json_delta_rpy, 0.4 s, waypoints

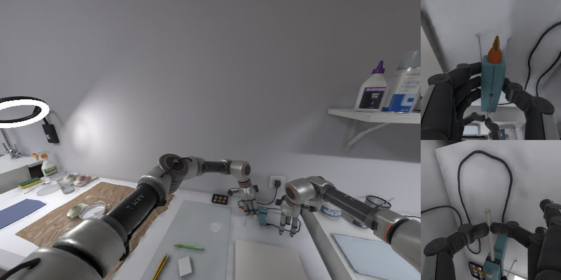R 771 -32 88, 40 9 -91, -89 -22 -41, 0, tips 0 -11 129, 23 77 145, 0 7 131, -23 78 145. L 736 110 94, 11 -29 -95, 97 26 3, 22, tips 0 21 144, 23 -19 146, 0 -19 146, -23 -19 146. Base. Camera 133 42 642, 85 43 -31, 45 -89 0

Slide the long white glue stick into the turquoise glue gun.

{"right": {"position": {"x": -0.3, "y": 2.8, "z": -1.7}, "thumb": {"thumb_x": 0.0, "thumb_y": 16.0, "thumb_z": -12.0}, "index": {"index_x": 0.0, "index_y": -0.1, "index_z": 0.1}, "middle": {"middle_x": 0.0, "middle_y": -24.6, "middle_z": -20.5}, "ring": {"ring_x": 0.0, "ring_y": -0.1, "ring_z": 0.1}}, "left": {"position": {"x": 0.0, "y": 0.1, "z": -0.1}, "rotation": {"roll": -0.1, "pitch": 0.0, "yaw": 0.0}, "grip": 0.06, "thumb": {"thumb_x": 0.0, "thumb_y": -26.2, "thumb_z": -12.3}, "index": {"index_x": 0.0, "index_y": 14.0, "index_z": -4.9}, "middle": {"middle_x": 0.0, "middle_y": 14.5, "middle_z": -5.0}, "ring": {"ring_x": 0.0, "ring_y": 14.5, "ring_z": -5.0}}, "base": {"forward": 0.0, "left": 0.3, "turn_left": 0.0}}
